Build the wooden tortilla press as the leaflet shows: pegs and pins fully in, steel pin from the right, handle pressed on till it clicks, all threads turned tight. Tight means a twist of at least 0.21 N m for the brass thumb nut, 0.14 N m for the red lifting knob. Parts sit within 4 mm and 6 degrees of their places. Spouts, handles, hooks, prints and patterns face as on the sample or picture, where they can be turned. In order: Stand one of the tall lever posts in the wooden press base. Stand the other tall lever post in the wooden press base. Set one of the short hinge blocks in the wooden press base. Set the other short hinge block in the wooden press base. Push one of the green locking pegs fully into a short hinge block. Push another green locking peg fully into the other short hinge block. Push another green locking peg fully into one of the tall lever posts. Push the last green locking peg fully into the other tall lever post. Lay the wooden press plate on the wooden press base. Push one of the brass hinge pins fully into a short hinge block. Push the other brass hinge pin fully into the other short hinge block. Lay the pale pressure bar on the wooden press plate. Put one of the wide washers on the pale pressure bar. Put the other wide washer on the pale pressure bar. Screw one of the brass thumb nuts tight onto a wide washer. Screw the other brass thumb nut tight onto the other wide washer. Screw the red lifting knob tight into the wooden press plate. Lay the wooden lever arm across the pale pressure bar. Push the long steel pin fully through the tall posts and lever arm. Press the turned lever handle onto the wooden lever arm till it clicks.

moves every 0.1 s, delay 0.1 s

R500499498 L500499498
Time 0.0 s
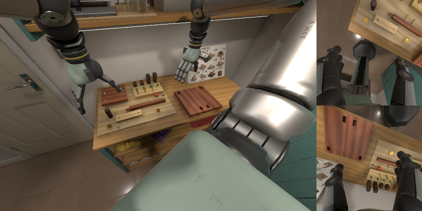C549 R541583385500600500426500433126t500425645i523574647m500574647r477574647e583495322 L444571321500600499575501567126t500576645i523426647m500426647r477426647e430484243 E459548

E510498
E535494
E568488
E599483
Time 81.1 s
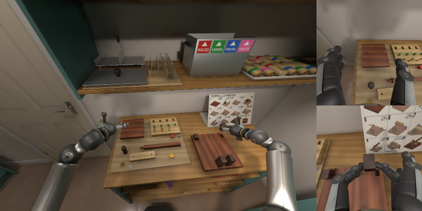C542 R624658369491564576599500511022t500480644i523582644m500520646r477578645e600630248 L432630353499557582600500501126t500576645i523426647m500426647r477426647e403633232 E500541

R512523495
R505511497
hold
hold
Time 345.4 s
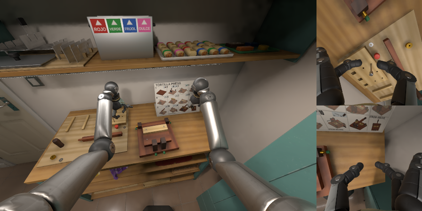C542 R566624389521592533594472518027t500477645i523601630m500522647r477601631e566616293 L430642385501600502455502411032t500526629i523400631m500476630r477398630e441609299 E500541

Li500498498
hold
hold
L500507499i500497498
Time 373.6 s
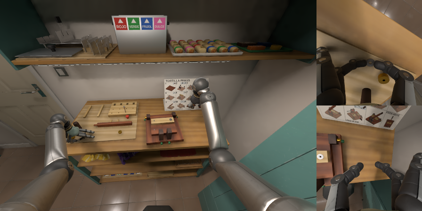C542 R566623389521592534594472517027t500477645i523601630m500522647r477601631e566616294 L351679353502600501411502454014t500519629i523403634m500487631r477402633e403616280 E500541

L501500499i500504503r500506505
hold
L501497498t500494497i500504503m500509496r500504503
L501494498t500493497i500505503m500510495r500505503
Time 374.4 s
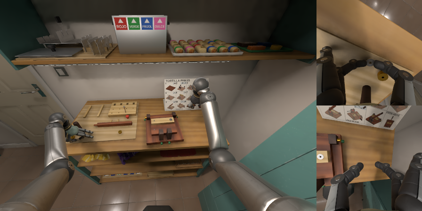C542 R566623389521592534594472517027t500477645i523601630m500522647r477601631e566616293 L351676353502600501411503454014t500519630i523410639m500487631r477410639e404616280 E500541

L501491499
L501495499
hold
hold
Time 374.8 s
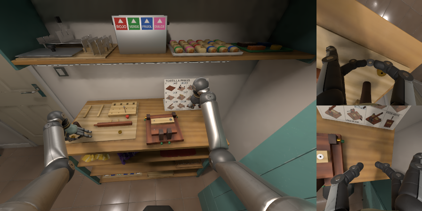C542 R566623389521592534594472517027t500477645i523601630m500522647r477601631e566616293 L351673353502600501411503454014t500519629i523416643m500487631r477416643e404616280 E500541

L505490503506501500500
L510478508511501499500
L517464510512499499500
L523452511511497500500
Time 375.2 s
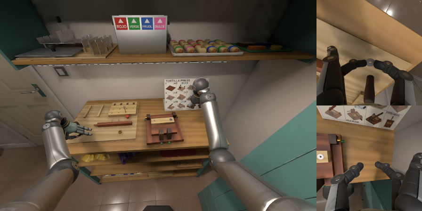C542 R566623389521592534594472517027t500477645i523601630m500522647r477601631e567616293 L354667356503599511411508455014t500519629i523416643m500487631r477416643e408618280 E500541

L527445512510496499500
L529445513508495499500
L535456513507495498500
L543468514507496497500
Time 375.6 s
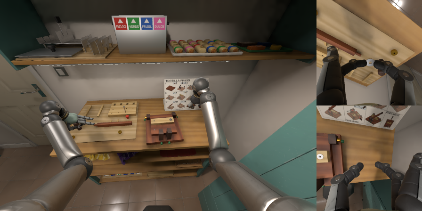C542 R566623389521592534594472517027t500477645i523601630m500522647r477601631e566616293 L365644362502597525414515451014t500519629i523416643m500487631r477416643e419620284 E500541

L551483514507498497500
L557493515506499497500
L560499515504499497500
L560499514503499496500
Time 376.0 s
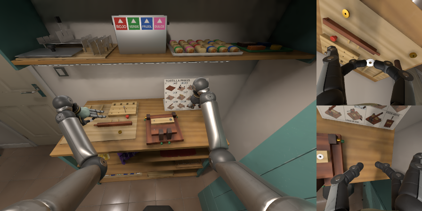C542 R566623389521592534594472517027t500477645i523601630m500522647r477601631e566616293 L387638369506594535416524450014t500519629i523416643m500487631r477416643e433622286 E500541

L561500513502499496500
L561499512501499496500
L561500511498497497500
L560500510496494497500
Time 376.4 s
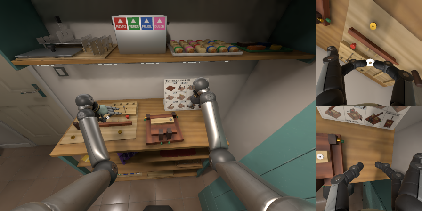C542 R566623389521592534594472517027t500477645i523601630m500522647r477601631e566616293 L414638375510593537419529449014t500519629i523416643m500487631r477416643e444625283 E500541

L561500509493492498500
L562500508491490499500
L561499507490487500500
L561500507488485500500
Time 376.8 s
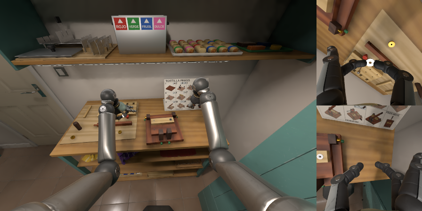C542 R566623389521592534594472517027t500477645i523601630m500522647r477601631e566616293 L440639380507596527427524436014t500519629i523416643m500487631r477416643e447624283 E500541

L561500507487484501500
L561500506486484501500
L561501505486485501500
L558503505487486501500
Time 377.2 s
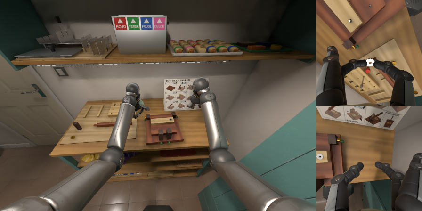C542 R566623389521592534594472517027t500477645i523601630m500522647r477601631e566616293 L467640383501600508445507417014t500519629i523416643m500487631r477416643e451615293 E500541

L551512505492488501500
L541521506498492500500
L525523504501495500500
L514519501501497499500
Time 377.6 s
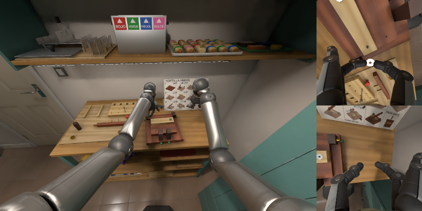C542 R566623389521592534594472517027t500477645i523601630m500522647r477601631e565616293 L487646385499600498458498409014t500519629i523416643m500487631r477416643e461603300 E500541

L504511499
L500504499
hold
hold
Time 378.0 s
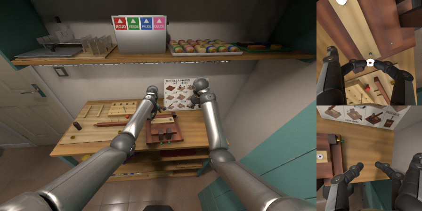C542 R566623389521592534594472517027t500477645i523601630m500522647r477601631e566616293 L490651386500600498460498408014t500519629i523416643m500487631r477416643e463602301 E500541

L499499498500500500500
L499499498
L499500498
L500502498
L501505497
L502508496
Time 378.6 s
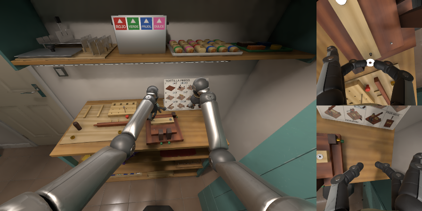C542 R566623389521592534594472517027t500477645i523601630m500522647r477601631e566616293 L490651386500600498460498408014t500519629i523416643m500487631r477416643e463602301 E500541

L502509495t500492495m500509496
L501507496
L500504497
hold
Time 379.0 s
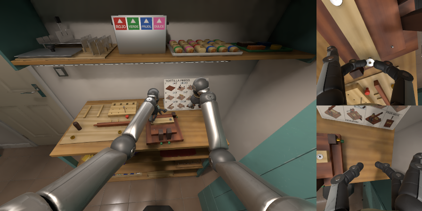C542 R566623389521592534594472517027t500477645i523601630m500522647r477601631e566616293 L491655385500600498460498408014t500518629i523416643m500487632r477416643e464603300 E500541

Lt500494496m500511494
hold
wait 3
L498499498
hold
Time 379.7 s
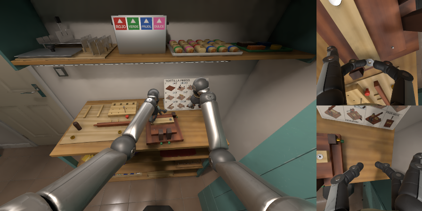C542 R566623389521592534594472517027t500477645i523601630m500522647r477601631e566616293 L491656385500600498460498408014t500518628i523416643m500486632r477416643e464603299 E500541

L498499498
hold
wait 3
L500499499
L500500499
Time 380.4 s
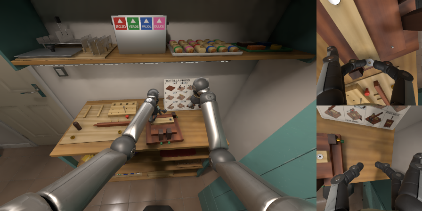C542 R566623389521592534594472517027t500477645i523601630m500522647r477601631e566616293 L491656385500600498460498408014t500518628i523416643m500486632r477416643e463604299 E500541

L500501499
L499503499t500494498m500512493
L499504499
L499499498
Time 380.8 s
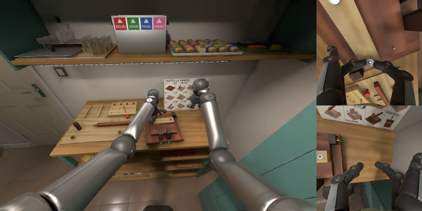C542 R566623389521592534594472517027t500477645i523601630m500522647r477601631e566616293 L491657385500600498460498408014t500518629i523416643m500487632r477416643e464603300 E500541

hold
hold
hold
hold
hold
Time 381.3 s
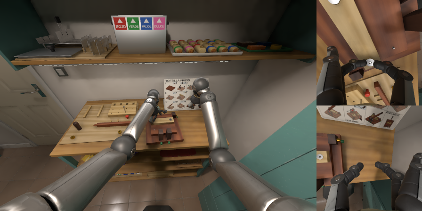C542 R566623389521592534594472517027t500477645i523601630m500522647r477601631e566616293 L491657385500600498460498408014t500518629i523416643m500487632r477416643e464603299 E500541

hold
L499499499
hold
L499499499
L498500498
L498502498
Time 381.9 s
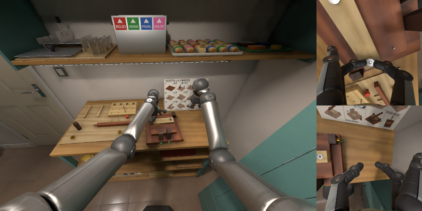C542 R566623389521592534594472517027t500477645i523601630m500522647r477601631e566616293 L491657385500600498460498408014t500518629i523416643m500487632r477416643e464603299 E500541

L499504498
L499505499
L499505499
L499499498t500494497i500495497m500510495r500495497
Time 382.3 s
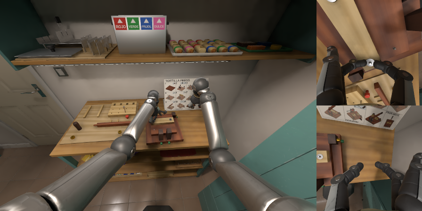C542 R566623389521592534594472517027t500477645i523601630m500522647r477601631e566616293 L491658385500600498460498408014t500518629i523416643m500487631r477416643e464603299 E500541

Lt500495497i500492495m500507497r500493495
Li500491494r500491494
hold
Li500495496r500493495
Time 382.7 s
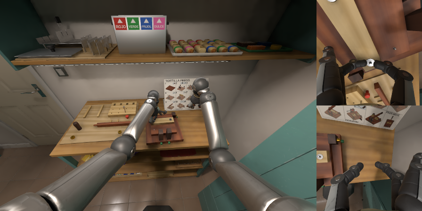C542 R566623389521592534594472517027t500477645i523601630m500522647r477601631e566616293 L491658385500600498460498408014t500518630i523411640m500487631r477413641e464603299 E500541

hold
Lt500496498i500496497r500496497
Lt500498499i500498499m500503498r500498499
Lt500501500i500499500m500501500r500501500
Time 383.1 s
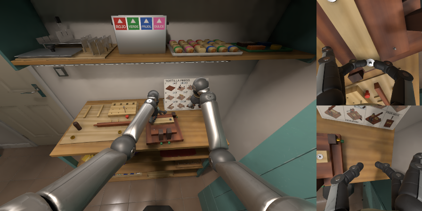C542 R566623389521592534594472517027t500477645i523601630m500522647r477601631e566616293 L491658385500600498460498408014t500518629i523409639m500487632r477409639e464603299 E500541

Lm500499500r500501501
hold
Lt500502500m500498500r500502502
Lm500497500r500500501
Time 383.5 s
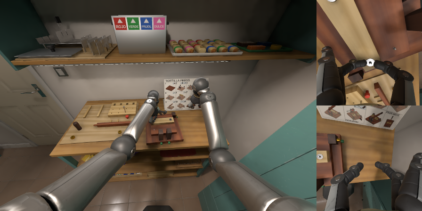C542 R566623389521592534594472517027t500477645i523601630m500522647r477601631e566616293 L491658385500600498460498408015t500519629i523410639m500487631r477409639e464603299 E500541

Lt500505500i500498498m500492500r500498499
Li500494495m500490500r500493494
Lt500502500i500491493m500490500r500491493
Li500491493m500493499r500491493
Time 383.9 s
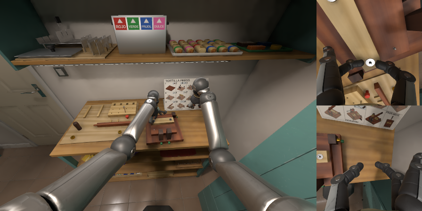C542 R566623389521592534594472517027t500477645i523601630m500522647r477601631e566616293 L491658385500600498460498408026t500523629i523410639m500480631r477407637e464603299 E500541

Lr500493494
Li500496497m500500499r500495496
Li500496497m500503500
Li500496497m500504501
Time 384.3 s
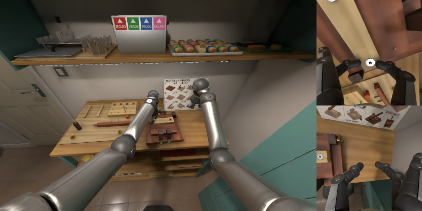C542 R566623389521592534594472517027t500477645i523601630m500522647r477601631e566616293 L491659385500600498460498408031t500523629i523405636m500475630r477398630e464603299 E500541

Li500496496
L499498499i500496496m500502500
L499492499
L499485498i500495495
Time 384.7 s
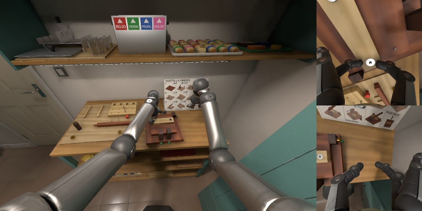C542 R566623389521592534594472517027t500477645i523601630m500522647r477601631e566616293 L491658385500600498460498408027t500523629i523403634m500479631r477397629e464603299 E500541

L499482498
L499483498
L499488499
hold
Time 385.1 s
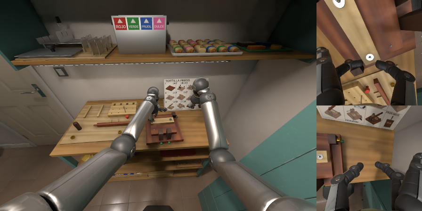C542 R566623389521592534594472517027t500477645i523601630m500522647r477601631e566616293 L491651385500600498460498408027t500523629i523402634m500479630r477397629e463603300 E500541

hold
L499499498i500496497
Lt500502502i500498498m500498503r500502501
Lt500513511i500505504m500486512r500509507
Lt500533517i500516510m500466517r500518512
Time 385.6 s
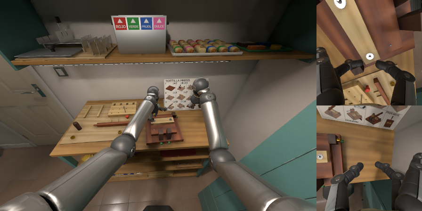C542 R566623389521592534594472517027t500477645i523601630m500522647r477601631e566616293 L491651385500600498460498408027t500523630i523401632m500478631r477398630e463603300 E500541

Lt500545514i500522513m500457513r500523514
Lt500537506i500519510m500463504r500520511
Lt500523500i500512505
Lt500512497m500491498
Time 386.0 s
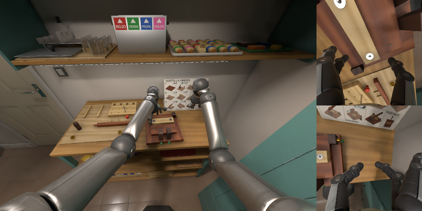C542 R566623389521592534594472517027t500477645i523601630m500522647r477601631e566616293 L491651385500600498460498408111t500563648i523420644m500435648r477420644e463603300 E500541

Li500502501
Li500501501m500499500
L496494498503498503500t500498499i500504500m500504500r500505500
L492485497508496507500t500494500i500508500m500507500r500508500
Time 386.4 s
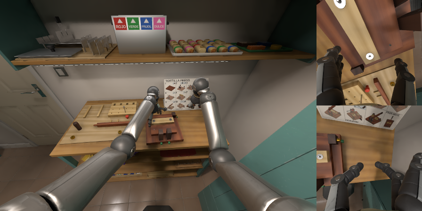C542 R566623389521592534594472517027t500477645i523601630m500522647r477601631e566616293 L491651385500600498460498408126t500574645i523426647m500427647r477425647e463603300 E500541

L484476495509495509500t500491500i500510500m500510500r500510500
L474468492508495509500t500490500i500510500m500510500r500510500
L462472490508499507500t500491500i500511500m500510500r500510500
L451483488509504506500t500492500i500511500m500510500r500510500
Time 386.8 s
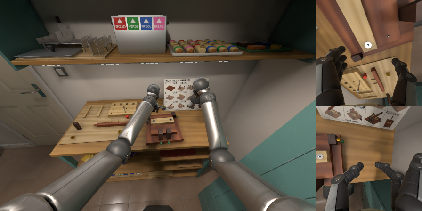C542 R566623389521592534594472517027t500477645i523601630m500522647r477601631e565616293 L484642384488599509466505406111t500565645i523437647m500437647r477437647e456608298 E500541

L442493486509509504500t500494500i500511500m500511500r500511500
L439497485508513502500t500494500i500511500m500511500r500511500
L439499485505513500500t500493500i500511500m500511500r500511500
L439499486501511498500t500492500i500511500m500511500r500511500
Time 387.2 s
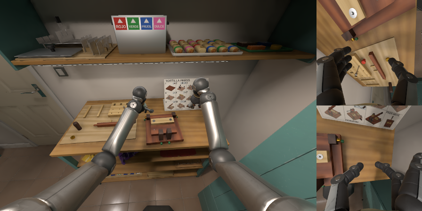C542 R566623389521592534594472517027t500477645i523601630m500522647r477601631e566616293 L462637378484596524455515412090t500557646i523450647m500450647r477450647e440620288 E500541

L442504488494507496500t500491500i500511500m500511500r500511500
L447512490488502495500t500491500i500511500m500511500r500512500
L456525492483500494500t500490500i500512500m500511500r500512500
L465536494482500493500t500490500i500505500m500506500r500510500
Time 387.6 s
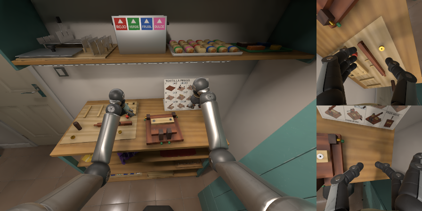C542 R566623389521592534594472517027t500477645i523601630m500522647r477601631e566616294 L437639373492598519446512417068t500549646i523463647m500463647r477463647e436625283 E500541

L475536495486500495500t500491499i500505499m500506499r500505499
L485526495494501498500t500491499i500504499m500505499r500504499
L492514496t500490500i500504500r500502500
Lt500499500i500501500m500501500r500500501
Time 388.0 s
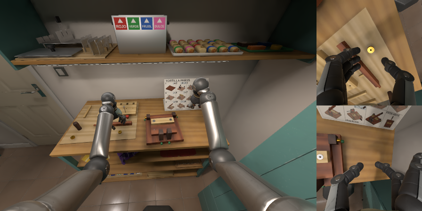C542 R566623389521592534594472517027t500477645i523601630m500522647r477601631e566616293 L425654371500600500446500416050t500539645i523471646m500471646r477472646e436623285 E500541

Lt500496499i500503500m500503500r500503500
Lt500498500i500501500m500501500r500501500
Lt500495500
Lt500495500
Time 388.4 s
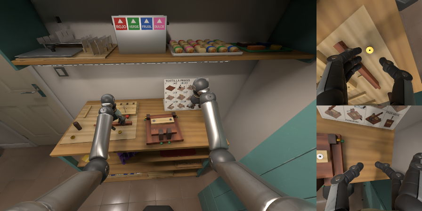C542 R566623389521592534594472517027t500477645i523601630m500522647r477601631e566616293 L424655371500600500446500416042t500534645i523474646m500474646r477474647e435623284 E500541

Lt500498500i500501500r500501500
L501499499t500495499i500503500m500502500r500502500
Lt500499500i500499500m500499500r500499500
Lt500499500
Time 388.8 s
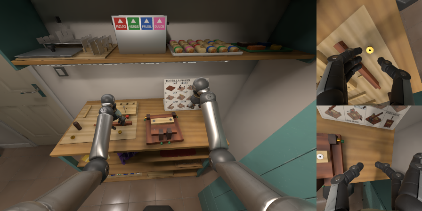C542 R566623389521592534594472517027t500477645i523601630m500522647r477601631e566616293 L425655371500600500446500416037t500529645i523475646m500475646r477475647e435623284 E500541

Li500498500
hold
R500498499 L500498499
R500494498e500493502 L500494499e499493502
R500486498e500485501 L500486499e499485502
R500478498e501478502 L500478499e500478502
